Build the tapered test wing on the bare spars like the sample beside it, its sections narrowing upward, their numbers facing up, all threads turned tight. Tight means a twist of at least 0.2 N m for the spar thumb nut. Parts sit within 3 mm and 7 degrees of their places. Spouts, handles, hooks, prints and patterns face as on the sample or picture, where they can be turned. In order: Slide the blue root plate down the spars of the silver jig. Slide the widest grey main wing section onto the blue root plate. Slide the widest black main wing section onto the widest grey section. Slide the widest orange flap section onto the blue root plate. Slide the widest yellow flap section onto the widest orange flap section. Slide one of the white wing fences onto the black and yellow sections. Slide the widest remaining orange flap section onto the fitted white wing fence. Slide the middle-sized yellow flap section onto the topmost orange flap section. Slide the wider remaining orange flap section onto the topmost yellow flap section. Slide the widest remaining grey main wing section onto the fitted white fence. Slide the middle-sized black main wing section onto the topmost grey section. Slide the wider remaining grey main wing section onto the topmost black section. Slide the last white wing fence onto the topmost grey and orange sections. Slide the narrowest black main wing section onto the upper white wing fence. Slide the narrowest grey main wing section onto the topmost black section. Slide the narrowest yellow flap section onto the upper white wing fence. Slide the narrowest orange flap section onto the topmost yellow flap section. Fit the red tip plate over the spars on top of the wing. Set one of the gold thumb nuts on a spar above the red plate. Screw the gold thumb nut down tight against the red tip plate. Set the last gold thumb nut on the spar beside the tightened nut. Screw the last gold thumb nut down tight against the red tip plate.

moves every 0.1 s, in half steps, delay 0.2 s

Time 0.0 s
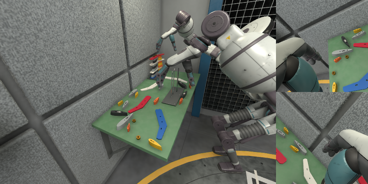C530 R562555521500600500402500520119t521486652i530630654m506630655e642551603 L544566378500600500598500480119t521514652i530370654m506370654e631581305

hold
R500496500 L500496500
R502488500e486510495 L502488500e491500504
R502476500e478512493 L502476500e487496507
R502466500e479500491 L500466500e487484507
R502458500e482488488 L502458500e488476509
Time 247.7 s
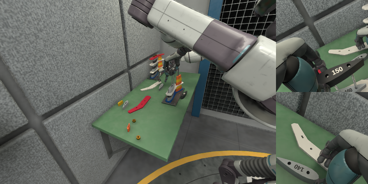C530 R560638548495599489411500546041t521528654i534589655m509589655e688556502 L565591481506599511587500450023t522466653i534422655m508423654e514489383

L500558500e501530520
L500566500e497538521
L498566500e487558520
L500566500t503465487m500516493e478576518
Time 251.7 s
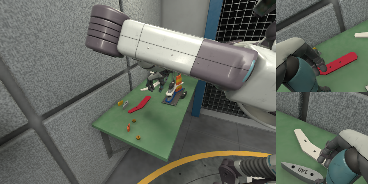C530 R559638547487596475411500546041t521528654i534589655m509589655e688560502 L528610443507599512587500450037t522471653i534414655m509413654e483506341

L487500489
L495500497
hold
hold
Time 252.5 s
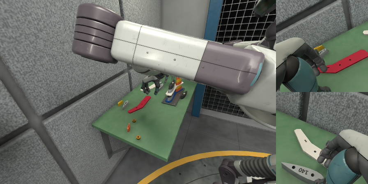C530 R559639546488596475411500545041t521528654i534589655m509589655e688560502 L521610436507599511587500450037t522471653i534414655m509413654e481507331

R498544499
R500532500t500504500i500498500m500497500
R502518500t500506500i500495500m500494500
R500510498e496498501
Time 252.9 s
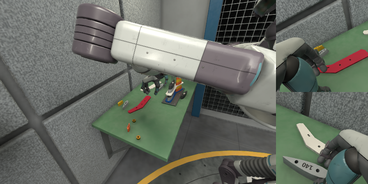C530 R558648545488596475411500545041t521528654i534589655m509589655e686565501 L521610437507599511587500450037t522471653i534414655m509413654e481507331

Rt500504499i500499500m500498499
R500504500t501511497i500496499m499495498
Rt500500499i500498500m500499500
Rt500501501i500496500m500497501
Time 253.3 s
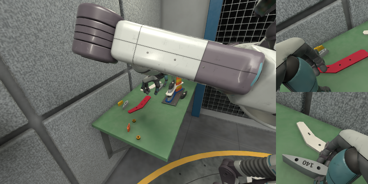C530 R558650545488596475411500545030t521534653i534585655m509583654e685565501 L521610436507599511587500450037t522471653i534414655m509413654e481507331

Rt500502500i500499500m500499500
Rt502518495i499492497m499493497
Rt503530489i498486495m499487494
Rt504532487i498484495m499485494
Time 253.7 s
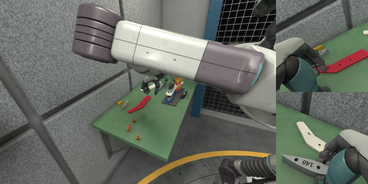C530 R558650545488596476411500545025t521536653i534582655m509581654e685565501 L521610436507599511587500450037t522471653i534414655m509413654e481507331

Rt504532488i498483495m499484494
hold
Rt503531488i498482495
Ri498483495
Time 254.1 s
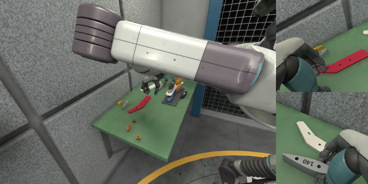C530 R558650545488596475411500545021t522539652i533581654m509580653e685565501 L521610437507599511587500450037t522471653i534414655m509413654e481507331

R500494500
R500480500
R500454500500492500500
R500428500500480500500
